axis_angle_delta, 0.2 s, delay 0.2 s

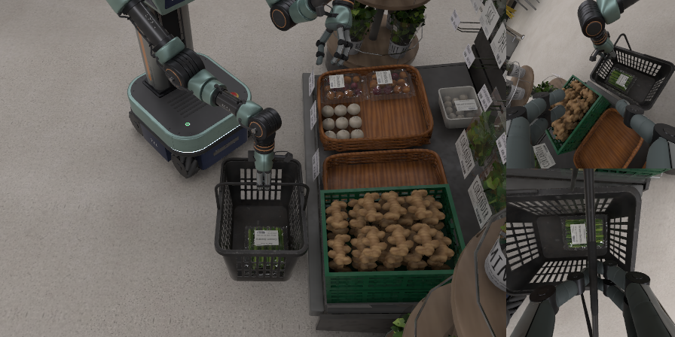R 649 -186 430, 13 -12 -98, 72 -67 18, 0, tips 0 -4 144, 12 5 145, -12 5 145. L 607 101 730, 35 -63 -69, -83 14 -55, 66, tips 0 42 145, 12 -40 146, -12 -41 146. Camera 1207 -743 1556, -44 41 -80, 67 74 0

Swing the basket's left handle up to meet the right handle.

right position: -0.4 -4.6 5.0; rotation: 0.00 0.02 1.00 7.3; thumb: 0.0 1.9 -1.1; index: 0.0 -1.5 -0.8; middle: 0.0 -1.5 -0.9
left position: -0.1 0.0 0.0; rotation: -0.25 -0.92 0.29 0.1; gripper: 6.6; thumb: 0.0 0.0 0.0; index: 0.0 -0.1 0.0; middle: 0.0 0.0 0.0
